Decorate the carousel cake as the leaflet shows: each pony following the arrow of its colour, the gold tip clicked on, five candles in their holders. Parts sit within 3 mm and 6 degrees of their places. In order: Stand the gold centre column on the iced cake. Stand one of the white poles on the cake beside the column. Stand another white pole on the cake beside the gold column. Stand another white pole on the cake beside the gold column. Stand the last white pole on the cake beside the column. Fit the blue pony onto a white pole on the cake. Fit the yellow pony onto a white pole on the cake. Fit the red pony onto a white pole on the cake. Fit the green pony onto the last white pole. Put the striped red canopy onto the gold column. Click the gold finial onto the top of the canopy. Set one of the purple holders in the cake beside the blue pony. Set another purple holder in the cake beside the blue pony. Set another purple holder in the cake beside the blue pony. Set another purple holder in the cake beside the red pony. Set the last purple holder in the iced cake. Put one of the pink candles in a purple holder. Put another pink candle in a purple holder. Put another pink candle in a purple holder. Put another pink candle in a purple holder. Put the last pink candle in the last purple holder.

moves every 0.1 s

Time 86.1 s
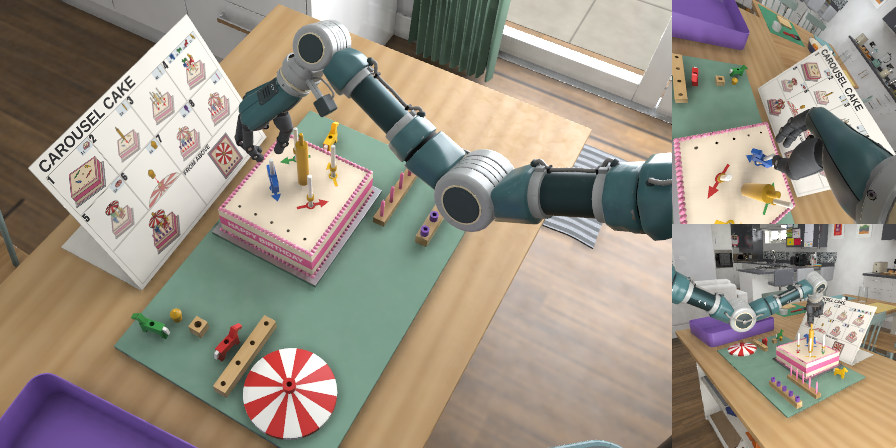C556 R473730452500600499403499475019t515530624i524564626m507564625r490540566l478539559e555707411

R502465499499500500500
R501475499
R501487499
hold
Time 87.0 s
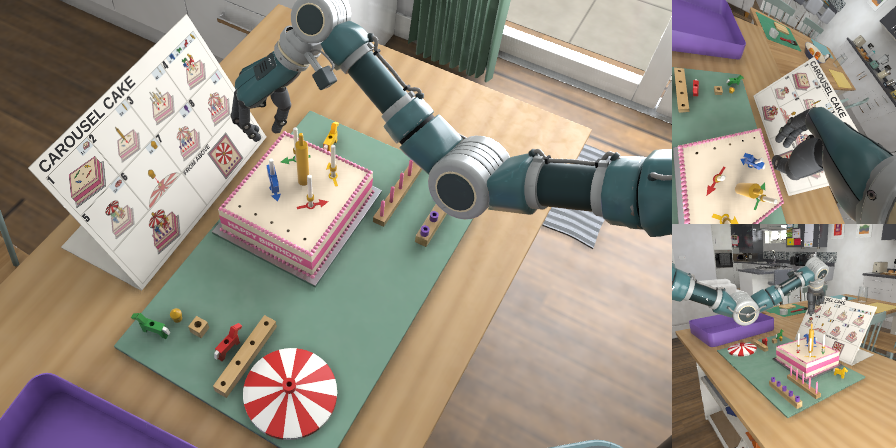C556 R473720452500600498403499475019t515530624i524564626m507564625r490540566l478539559e553702412

B488485499
B479475498
B471466497
B466460497
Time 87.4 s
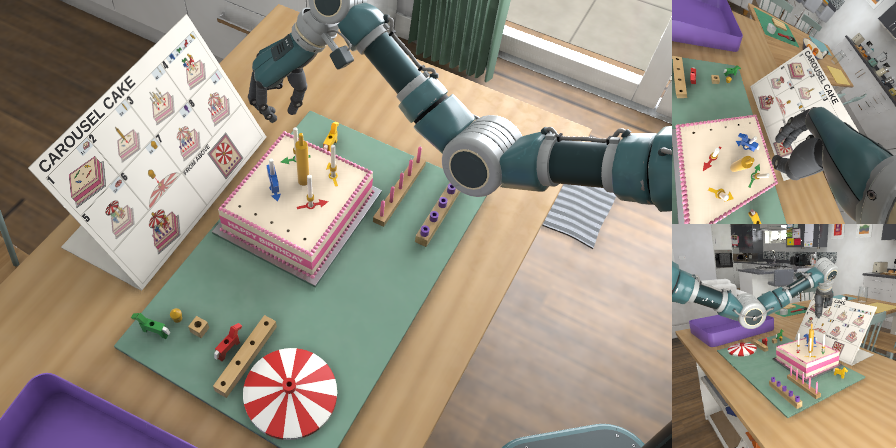C556 R481720466500600498403499475019t515530624i524564626m507564625r490540566l478539559e559702423

B464457497
B464457498
B466460498
B470465498
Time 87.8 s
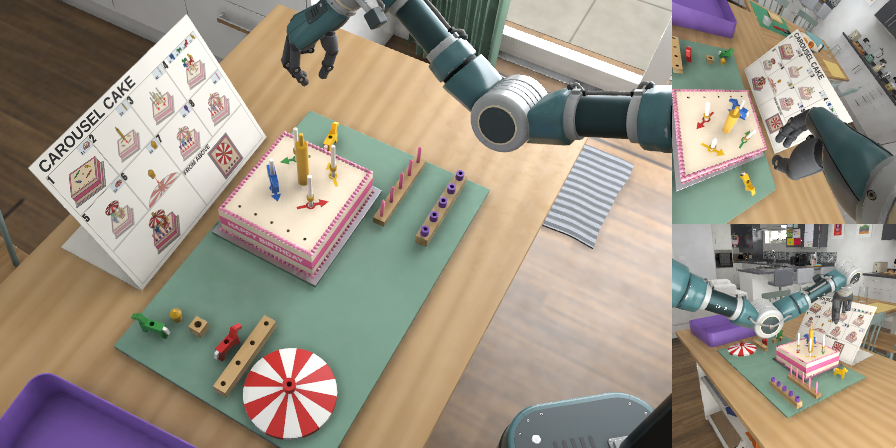C556 R493720487500600498403499476019t515530624i524564626m507564625r490540566l478539559e571702443

B477473498
B485482499
B493492500
hold
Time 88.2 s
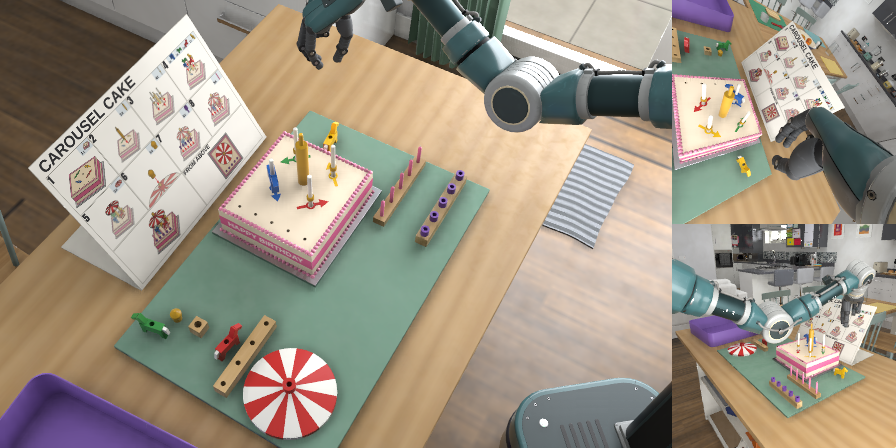C556 R498720495500600498403499476019t515530624i524564626m507564625r490540566l478539559e577702453

hold
hold
hold
hold
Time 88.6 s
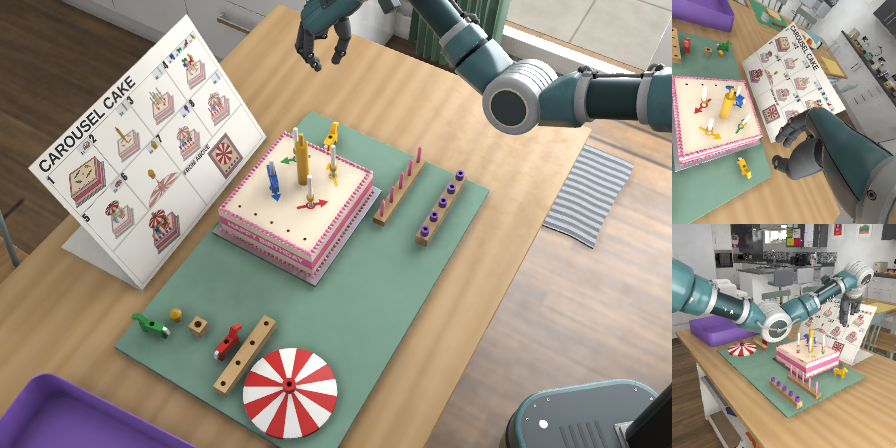C556 R498720494500600498403499476019t515530624i524564626m507564625r490540566l478539559e577702453

hold
hold
hold
R502503499498504500500t500498500i500501500m500502500
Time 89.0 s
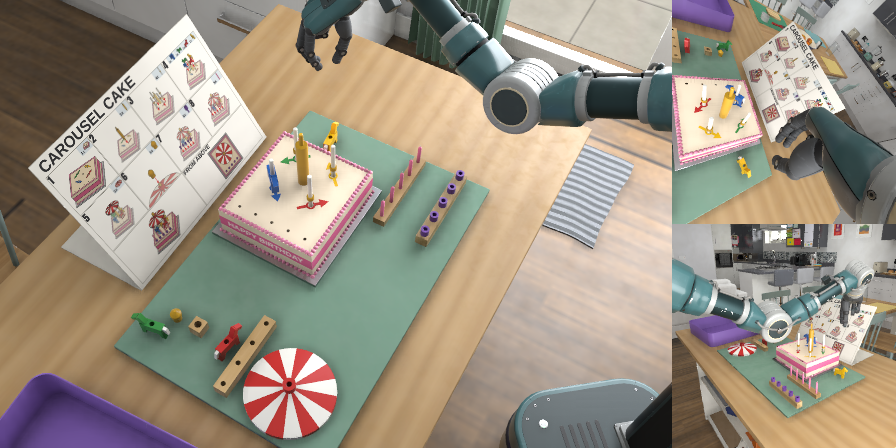C556 R498720494500600497403499476019t515530624i524564626m507564625r490540566l478539559e577702453

R503509500496508499500t500496500i500503500m500504500
R503519501494512499500
R503526501492514499500t500498500
R503530501491516500500
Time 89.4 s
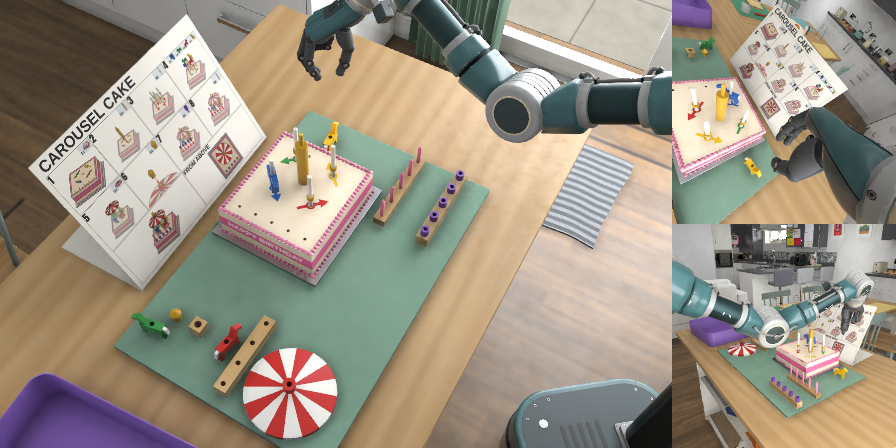C556 R499729494500599487400499494026t515526624i524567626m507568625r490540566l478539559e578706452

R503532501491517500500
R503533501491517500500
R504533501491516501500
R504535501492516502500
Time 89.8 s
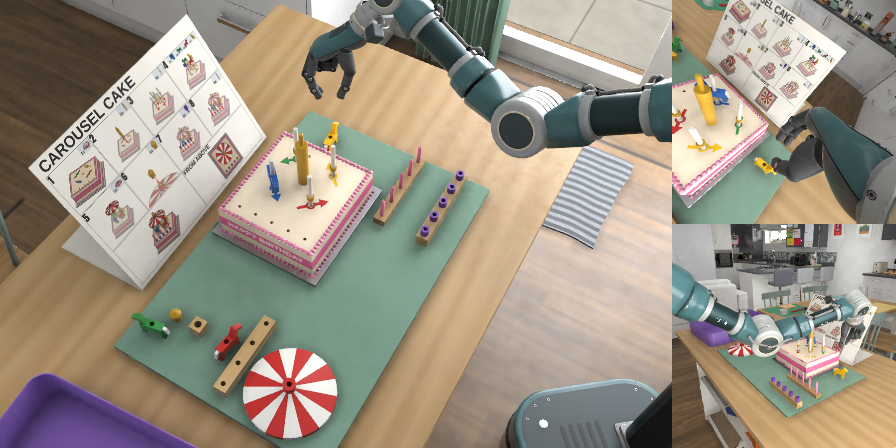C556 R499743495495596474402500518026t515526624i524567626m507568625r490540566l478539559e581712449

R504537501492516502500
R504537500493514502500
R504536500494512502500
R503530499496508502500
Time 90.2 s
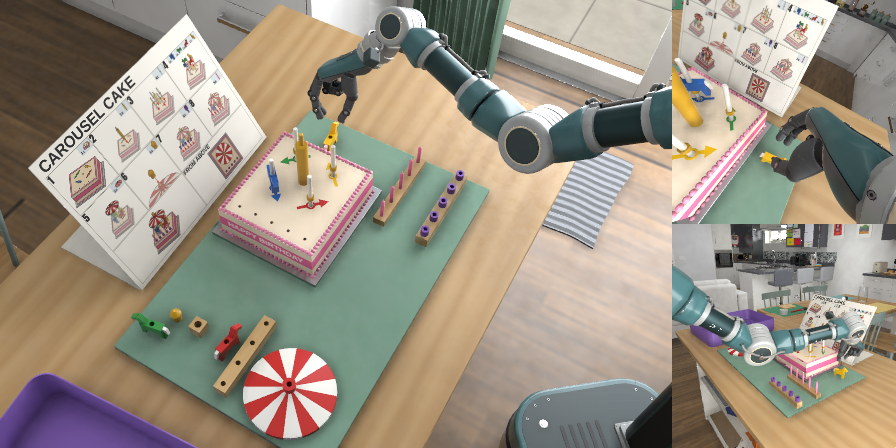C556 R500758495487593466407501536026t515526624i524567626m507568625r490540566l478539559e585718445

R502521499498504501500
R502511499
R502503500
hold
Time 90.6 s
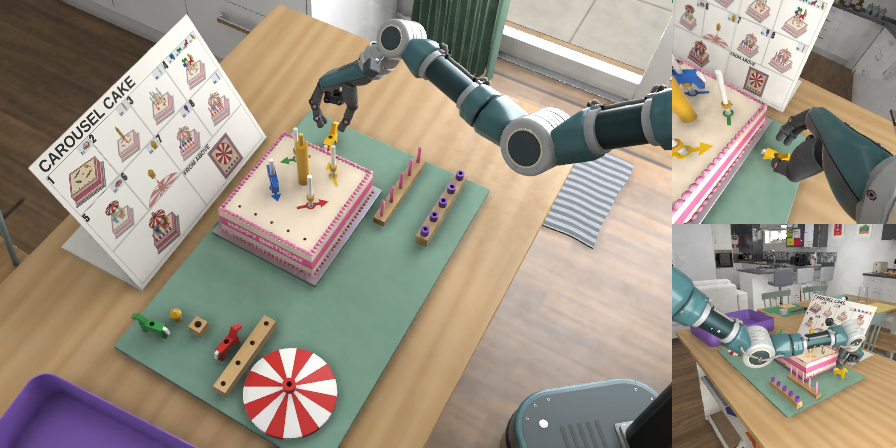C556 R500763495486593465408501538026t515526624i524567626m507568625r490540566l478539559e586720445

hold
R501505501
R501513502501501500500
R502519502e499497504
R502520500
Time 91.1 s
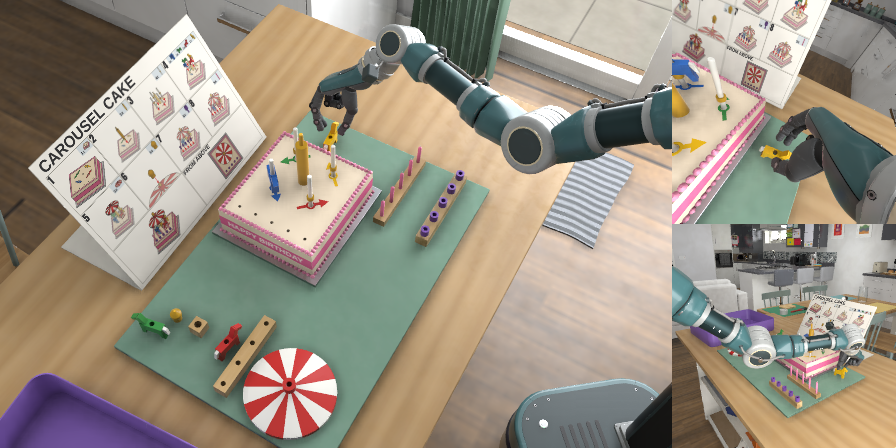C556 R500768496486593466408500539026t515526624i524567626m507568625r490540566l478539559e586720446

R501517498500500501500
R502513499
R502507499
hold
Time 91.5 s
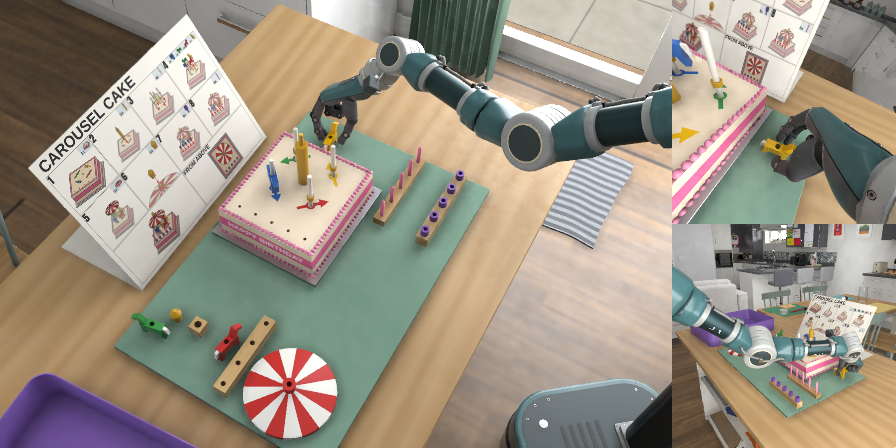C556 R500774496485593466408500539026t515526624i524567626m507568625r490540566l478539559e587719447

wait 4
R501499498
hold
hold
hold
Rt500506500i499494500m500495500
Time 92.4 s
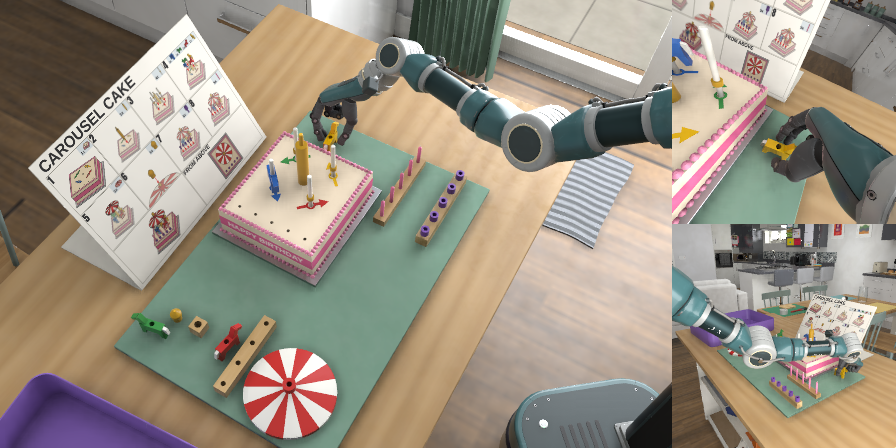C556 R500774496485593466408500539026t515526624i524567626m507568625r490540566l478539559e587720447

hold
Rt500506500i500493500m500495500
Rt500505500i500493500m500494500
Rt500504500i500493500m500495500
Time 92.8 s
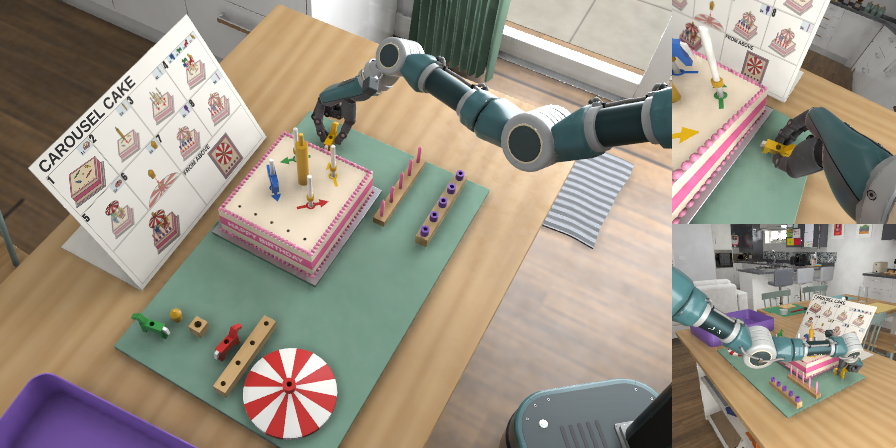C556 R500774496485593466408500539013t515533625i524560626m507562626r490540566l478539559e587720447

Rt500500499i500497500m500494500
Rt500504499i499496499m499498499
Rt501511497i499495498m499497498r500500498l501500499
Rt502517495i499493497m499496497r500500497l501500497
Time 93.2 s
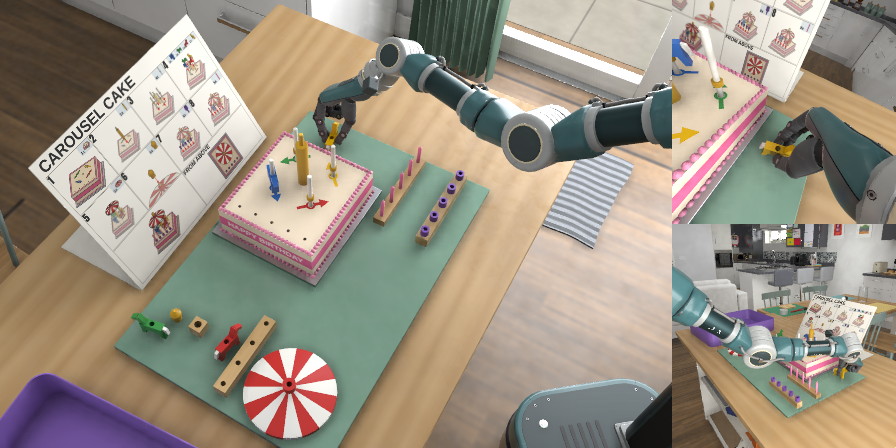C556 R499774496485593466408500539010t515532625i524557626m506559626r490540566l479539559e587719447

Rt502517495m500494497
Ri498491497m500493497r500500497
Rr500500497l501500498
Rl501501498
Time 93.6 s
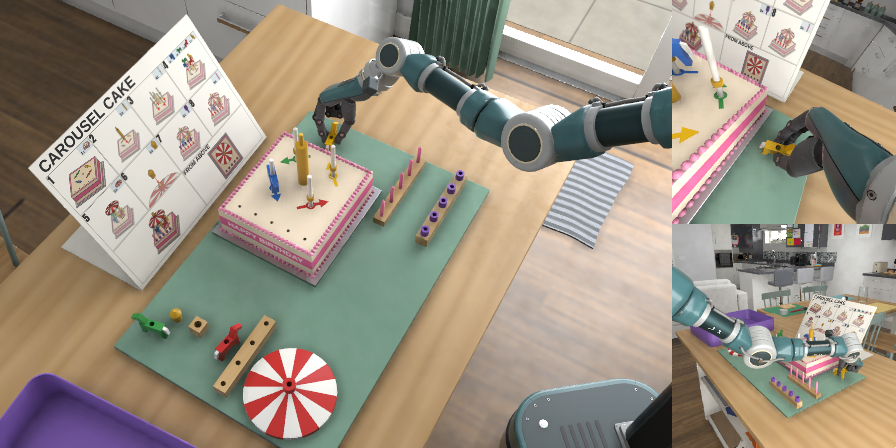C556 R500774496485593466408500539009t515534624i524557626m507559625r490540562l479539556e587720447

Rr500500497l500501498
Rl500500498
R501492499r500501497l500500498
R501480498
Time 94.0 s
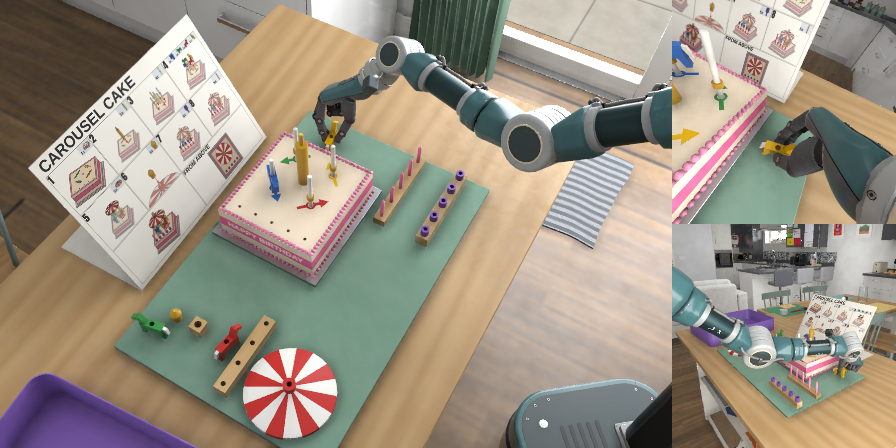C556 R499772496485593466408500539009t515534624i524557626m507559625r490541558l479540553e587720446

R501466497
R501456495500498500500r500501498l500501499
R501450492500496500500
R500448487500494500500
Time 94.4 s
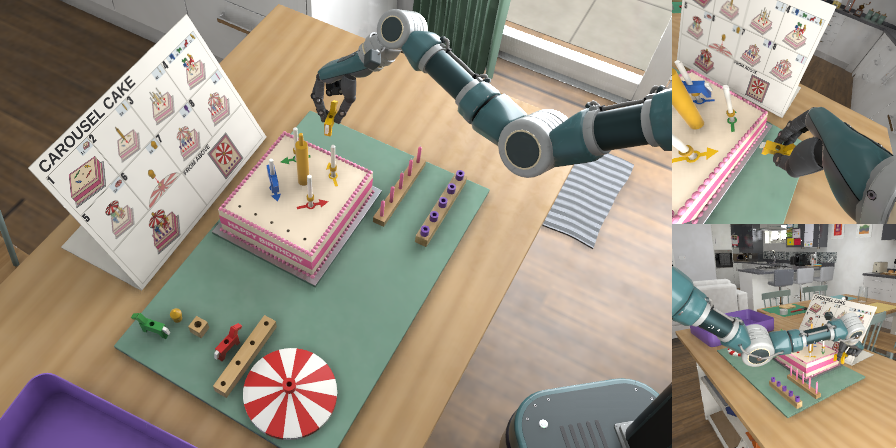C556 R500754494486593466407499536009t515534624i524557626m507559625r490542557l479541552e585719444

R500451480499490500500r499501499l500501499
R500455473499486500500e487488496
R501462468499484500500
R500469464499482501500
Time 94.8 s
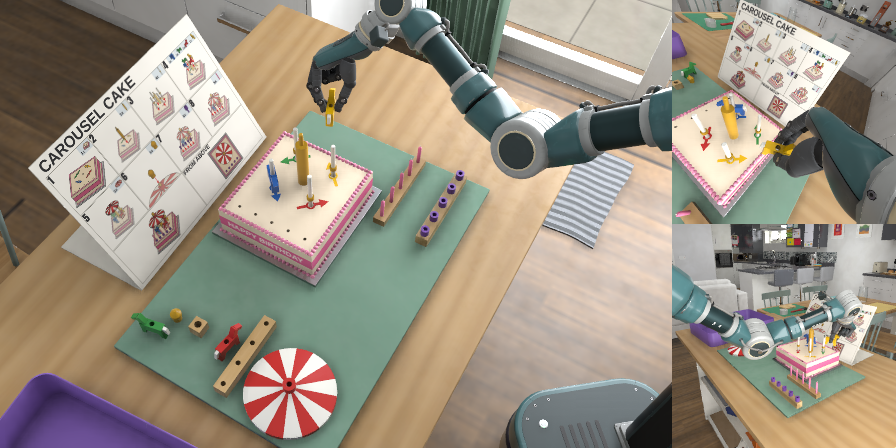C556 R500737483493593463401499517009t515534624i524557626m507559625r490542556l478542551e581716441

R500476464499481501500
R500481464499481500500
R500487466499483500500
R501491470499485501500
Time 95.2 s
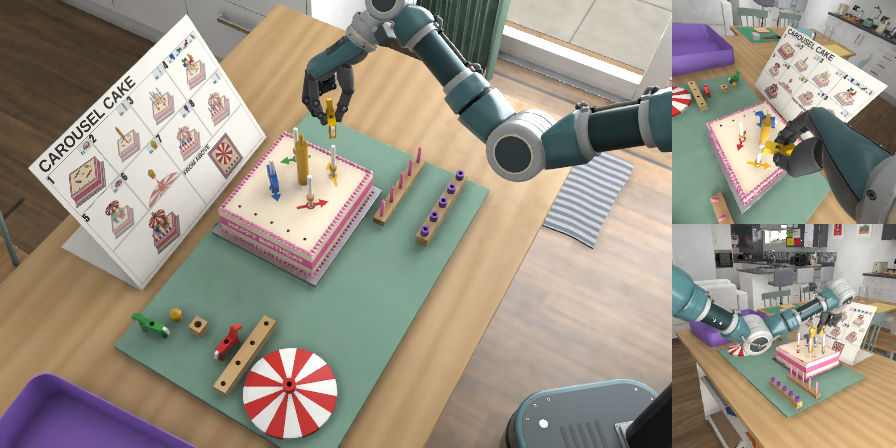C556 R500730469502593462400498492009t515534624i524557626m507559625r490542556l478542551e578714438

R501498477499488500500
R501505484500492500500
R501508491500496500500
hold
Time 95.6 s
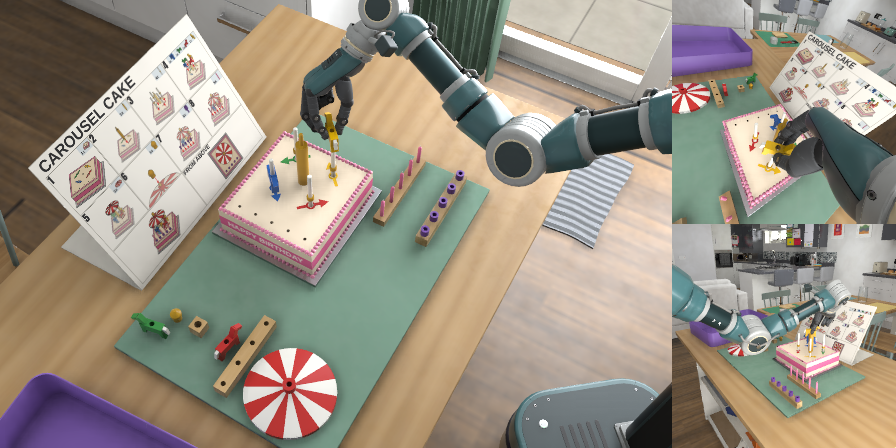C556 R500732463505593463402498482009t515534624i524557626m507559625r490542556l478542551e578715437

R502500498
hold
hold
R501500499
R502502499
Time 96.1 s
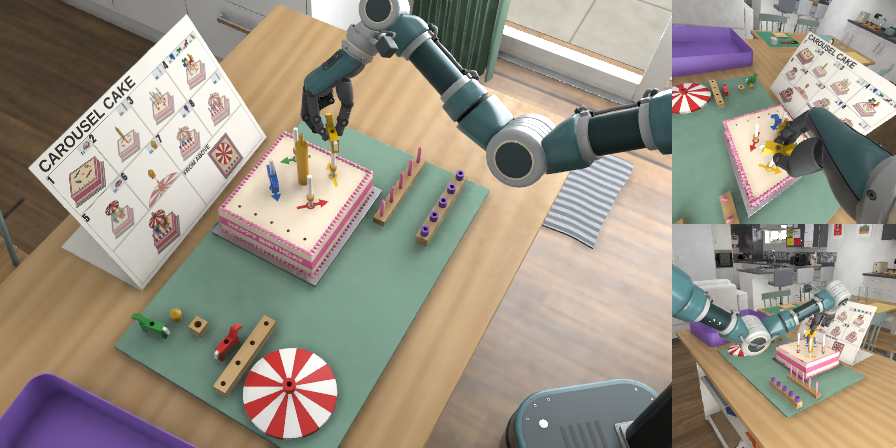C556 R500732463505593462402498482009t515534624i524557626m507559625r490542556l478542551e578715436

R503504499500501500500
R503505499
R502505498
R502505498
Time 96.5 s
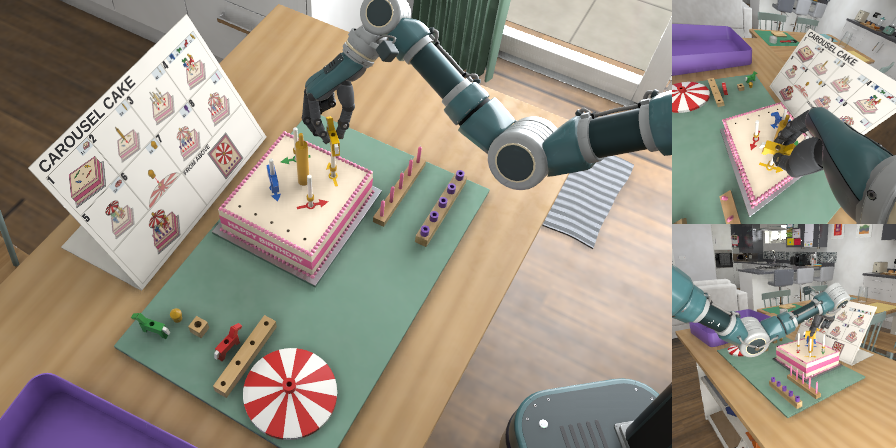C556 R500734463505592462402498483009t515534624i524557626m507559625r490542556l478542551e579716436

R502505499
R501505500
R501505499
R501504499
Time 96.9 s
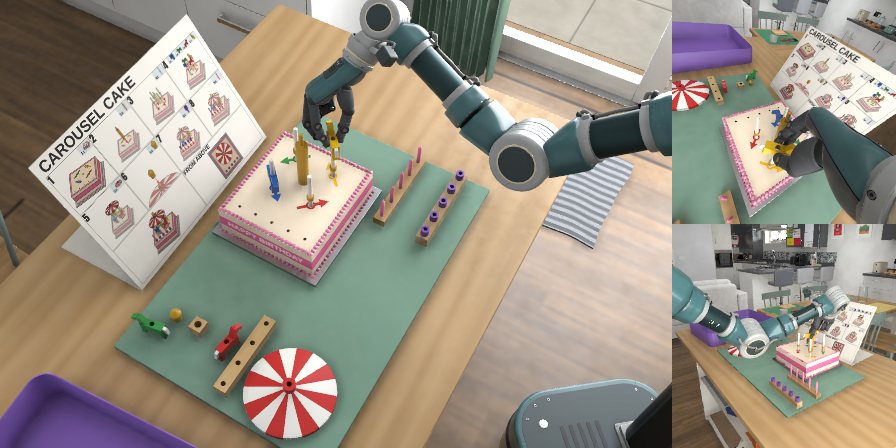C556 R500737463505592462402498483009t515534624i524557626m507559625r490542556l478542551e580717436

R501503499
hold
R502501499
R502501499
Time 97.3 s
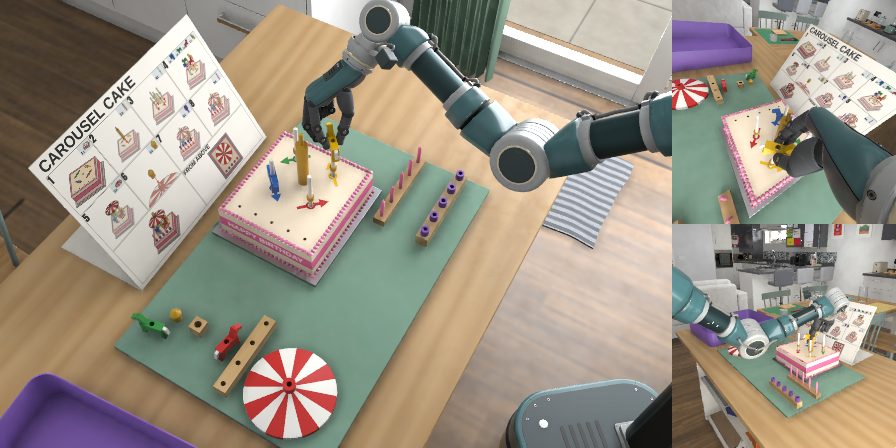C556 R500738463505592462402498483009t515534624i524557626m507559625r490542556l478542551e580717436

R502502499
R501503499
R501504499
R501505499
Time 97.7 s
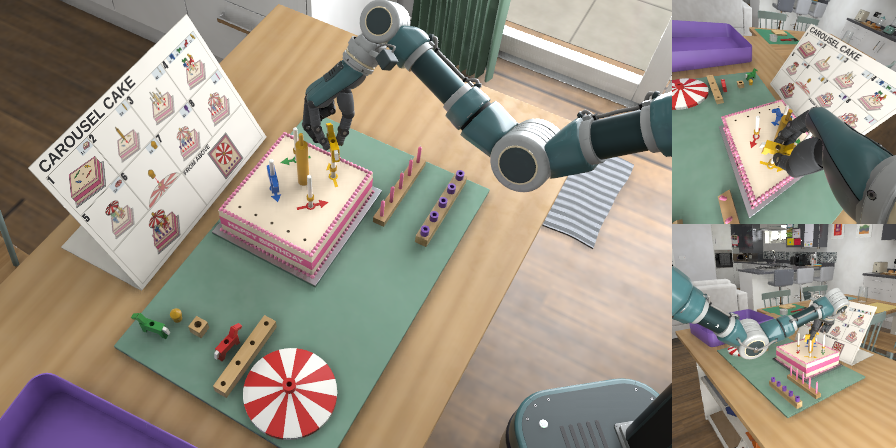C556 R500738463505592462402498483009t515534624i524557626m507559625r490542556l478542551e580717436

R502507499
R501499499
Ri498490496m499495498r500501500
hold
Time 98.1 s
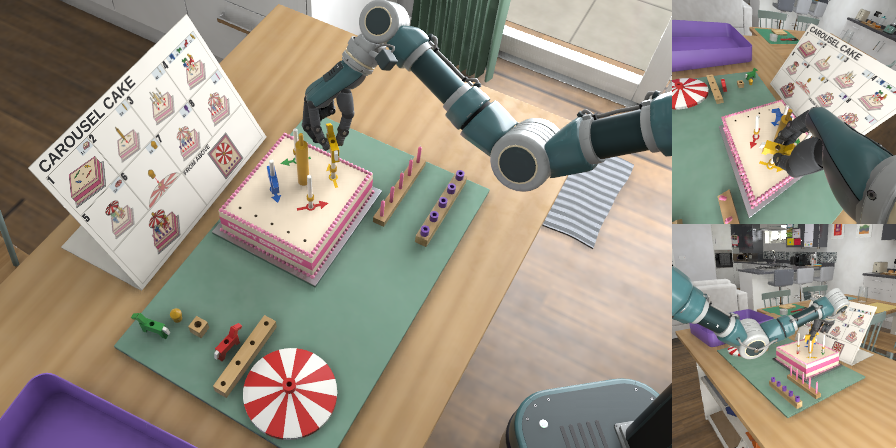C556 R500739463505592462402498483009t515534624i524557626m506559625r490542556l478542551e580717436

hold
hold
hold
hold
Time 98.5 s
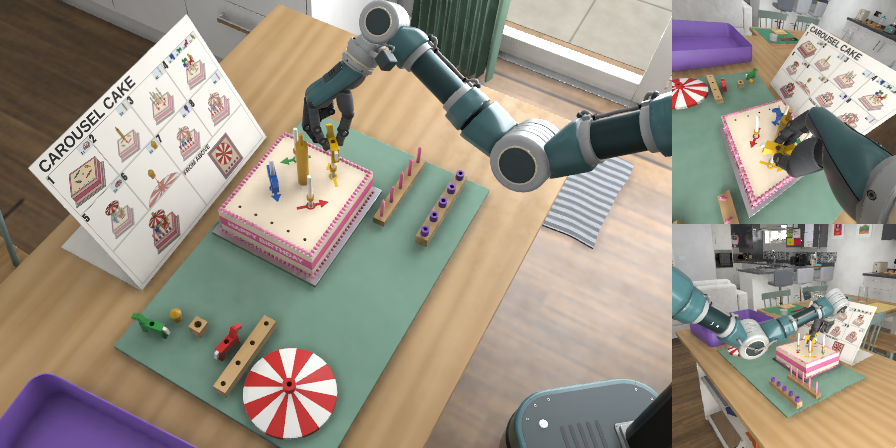C556 R500739463505592462402498483009t515534624i524557626m506559625r490543556l478542551e580718436

hold
R502499499
R503499499500501500500
R503500499
R502501499
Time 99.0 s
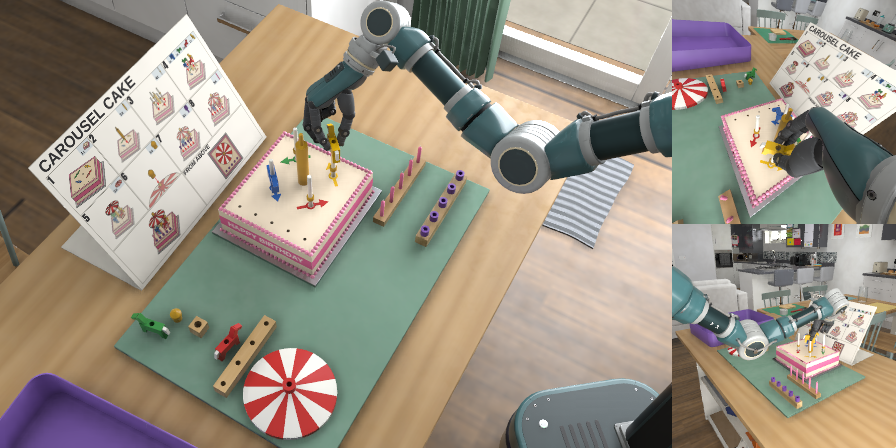C556 R500739463505592462401498484009t515534624i524557626m506559625r490543556l478542551e580718436

R502502499
hold
R501501499
R501502499
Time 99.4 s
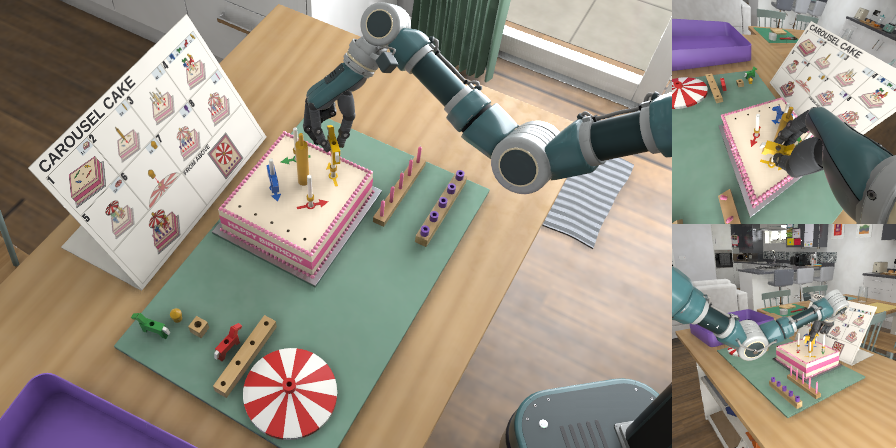C556 R500740463505592462401498483009t515534624i524557626m506559625r490543556l478542551e581718436

R501503499
R502504499
R502505499
R501505499
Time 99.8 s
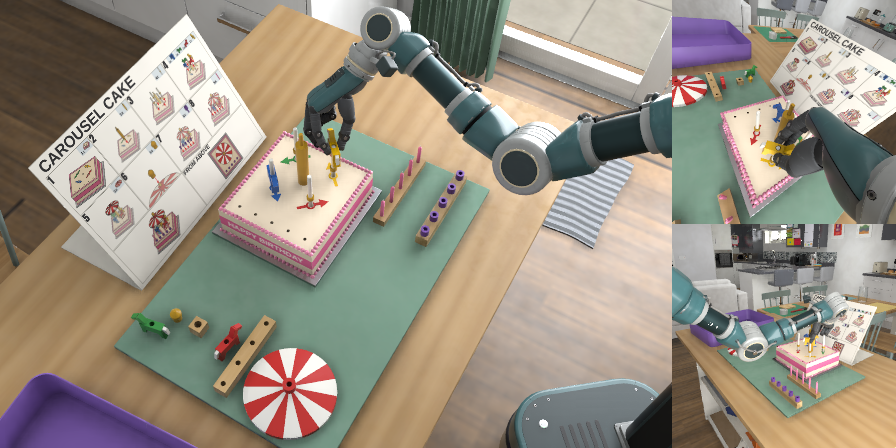C556 R501742463505592462401498483009t515534624i524557626m506559625r490543556l478542551e581719436

R501505499
R501505499
R502505499
R501505498
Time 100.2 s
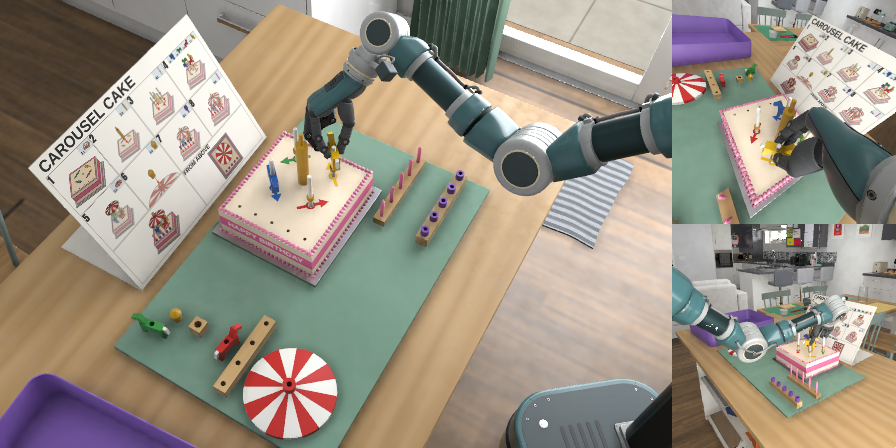C556 R501745463505592462401498484009t515534624i524557626m506559625r490543556l478542551e582720436

R501505498
R501505499
R502505499
R502505499500500500500
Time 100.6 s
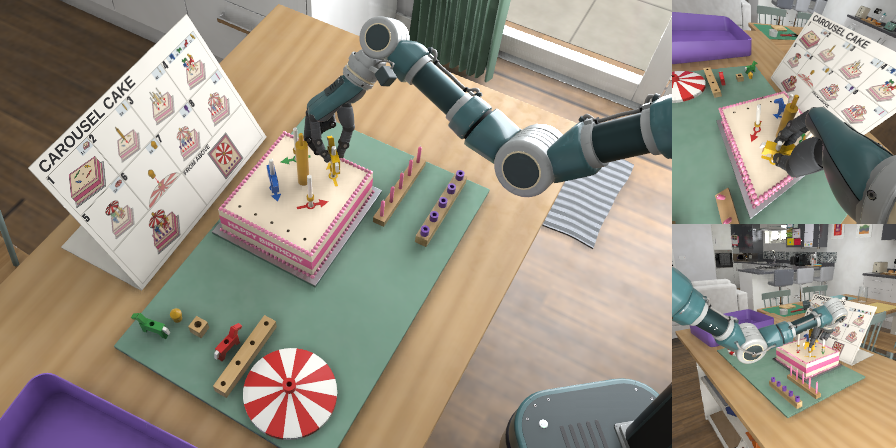C556 R500747463505592462401499484009t515534624i524557626m506559625r490543556l478542551e582720436

R502505499
R501505499
R501505499
R501505498
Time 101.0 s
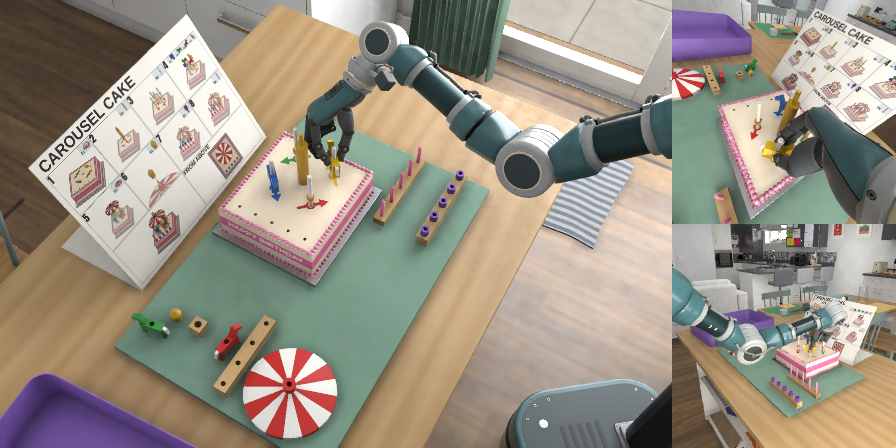C556 R500750463505592462401499484009t515534624i524557626m506559625r490543556l478542551e583721436

R502505498
R502504498
R501503498
R501502498
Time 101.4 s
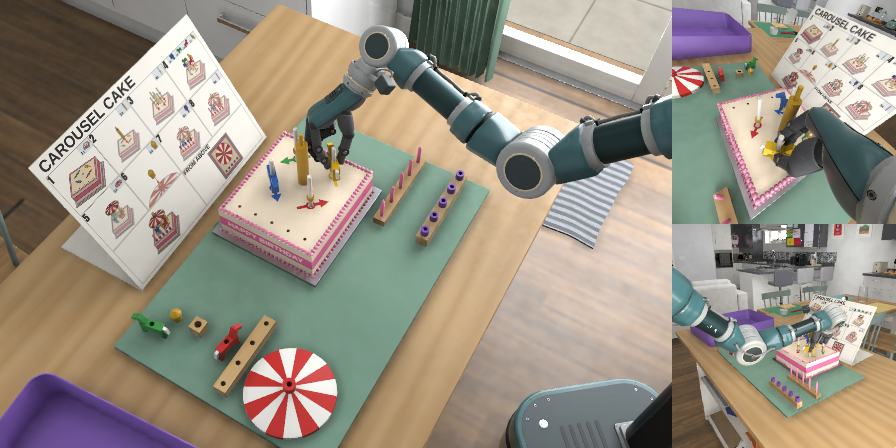C556 R500752462505592462401499484009t514534624i524557626m506559625r490543556l478542551e583721435

R501502498
hold
R502501499
R502500499
hold
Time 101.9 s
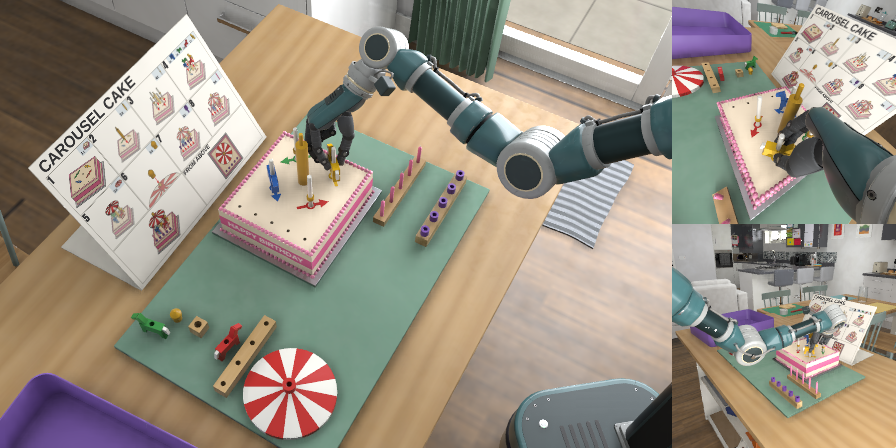C556 R500752462505592462401498484009t514534624i524557626m506559625r490543556l478542551e584721436

hold
Rt501507498i499496499m500497499
Rt500499500i500501500m500501500
hold
Rt500498500i500501500m500502500
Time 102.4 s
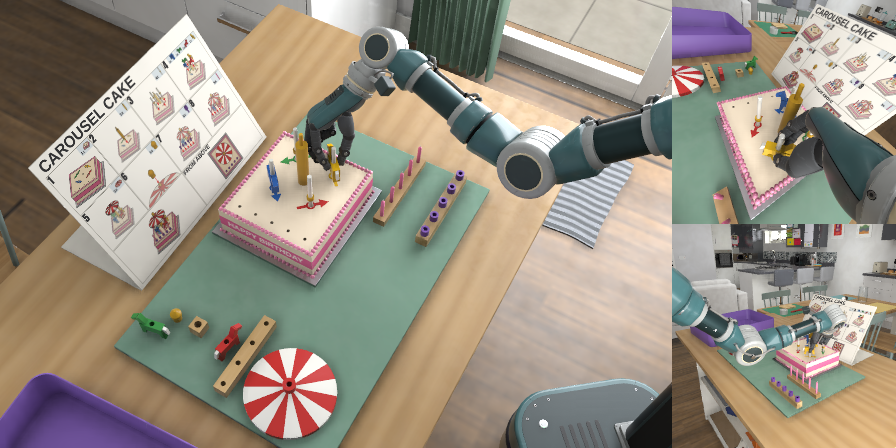C556 R500752462505592462401499484012t514532625i524558626m506560625r490543556l478542551e583721436

Rt500498500i500502500m500502500
Rt500497500i500503500m500503500
R501499499500500500500t500497500i500504500m500503500
Rt501499500i500505500m500501500r500500503l500499501
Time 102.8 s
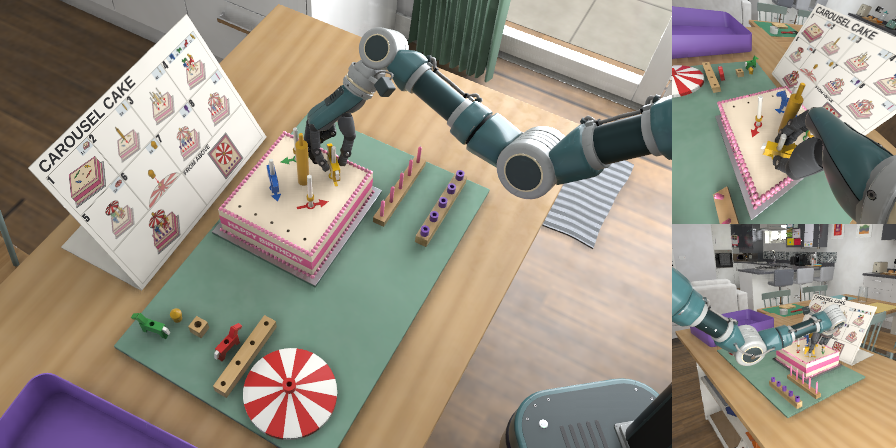C556 R500752462505592462401499483018t514530625i524561626m506563625r490543556l478542551e584721435

R501498499i500503500r500500504l501498505
Ri500501499r500499504l500498504
R502491499r500498506l501498504
R502481499r500498504l500499504
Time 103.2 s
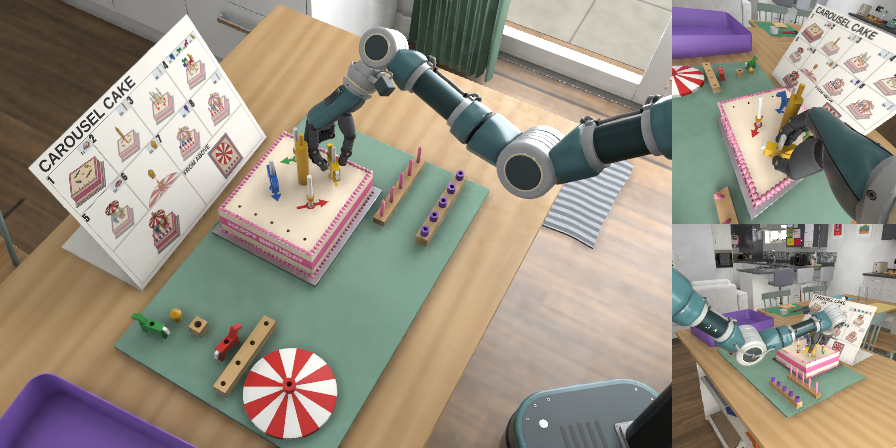C556 R501751462505592462401499483019t515530625i524564625m506563625r490542561l478539555e583721435

R502468499500501500500r500498503l501500504
R501459499r500499503
R501454499r500500502
R501452499e485482503
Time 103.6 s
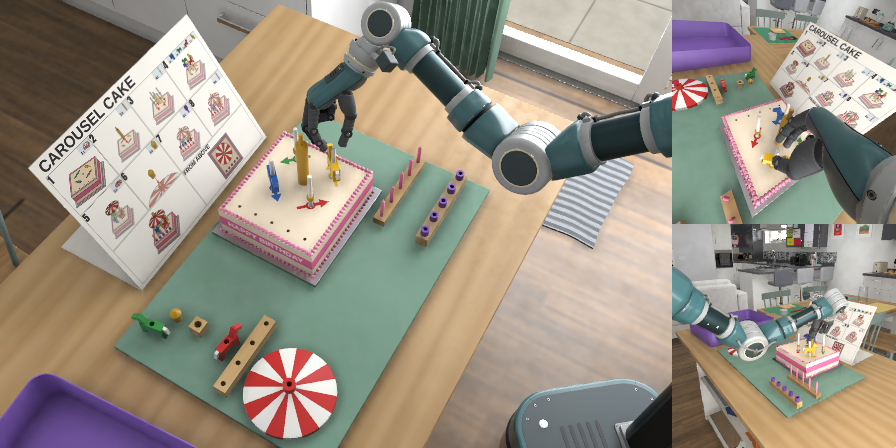C556 R501736462505592462401499484019t515530625i524564625m506563625r490540566l479539559e580718436

R501455499
R501461499
R501470499
R501477499
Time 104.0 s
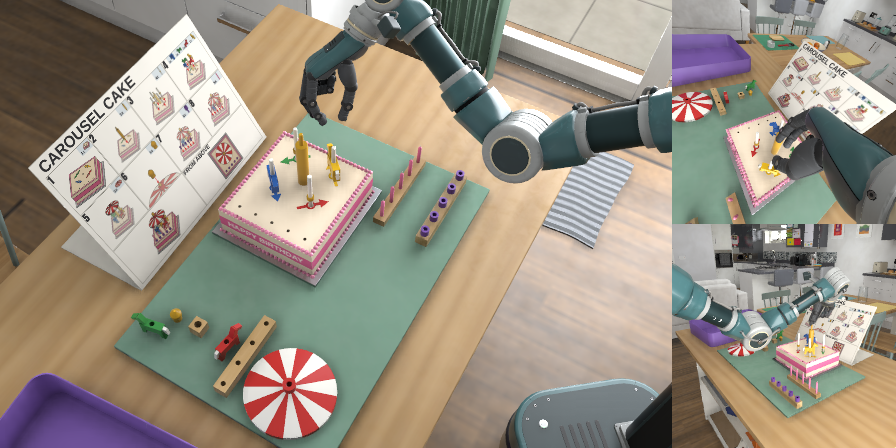C556 R501720462505592462401499484019t515530625i524564625m506563625r490540566l479539559e576712436

R501486499
R501493499
R502498499
hold
hold
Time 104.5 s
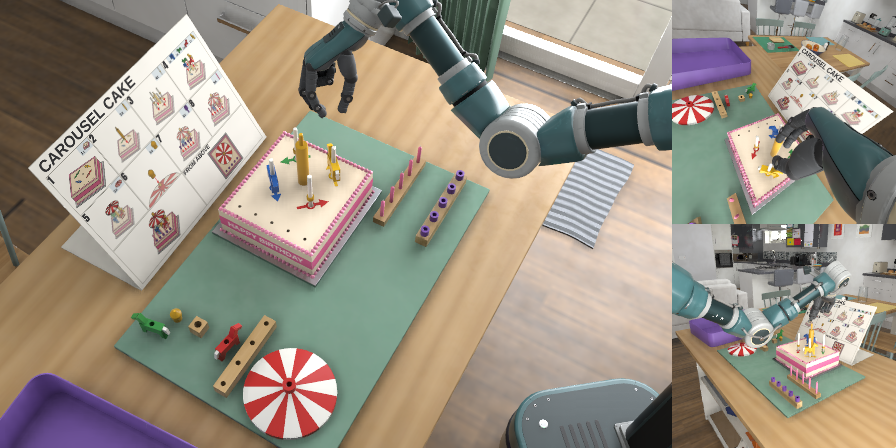C556 R501717462505592462401499484019t515530625i524564625m506563625r490540566l479539559e575710437

hold
hold
R501500499
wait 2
R502499499
B503503502
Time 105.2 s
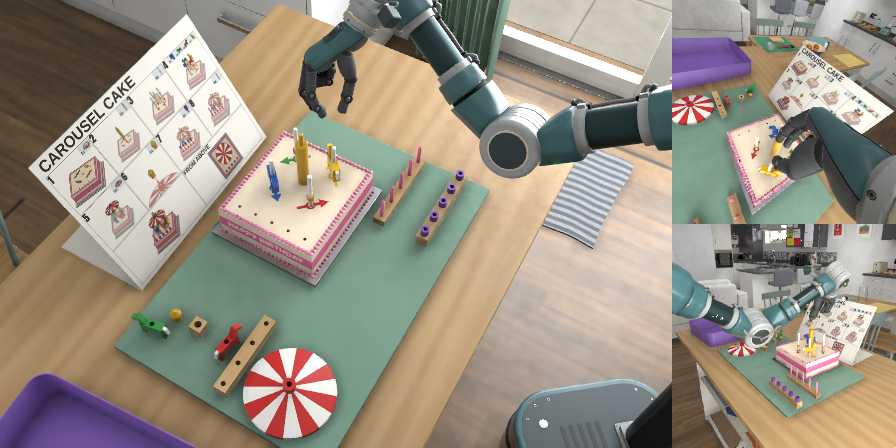C556 R501717462505592462401499484019t515530625i524564625m506563625r490540566l479539559e575710437

B510510507
B521521513
B531531520
B538539526
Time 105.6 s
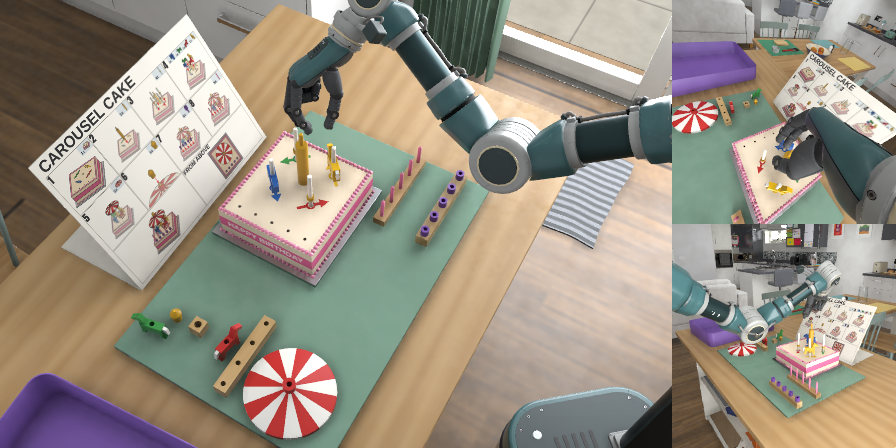C556 R493717449506592462402499481019t515530625i524564625m506563625r490540566l479539559e567710425

B543544529
B545546530
B544545529
B540541527
